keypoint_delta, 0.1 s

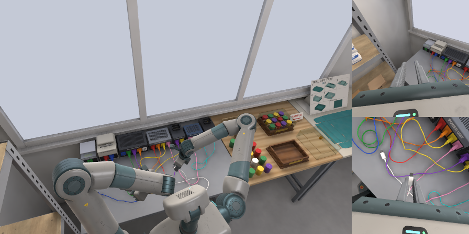R 49 1245 786, -19 98 10, 51 1 86, 15. L -208 945 511, -75 57 33, 40 0 92, 30. Base. Camera 1348, 2 71 71, 100 -3 0

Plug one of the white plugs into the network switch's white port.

R535501551512501523503500494 L500500500501500500501500500 B500500500
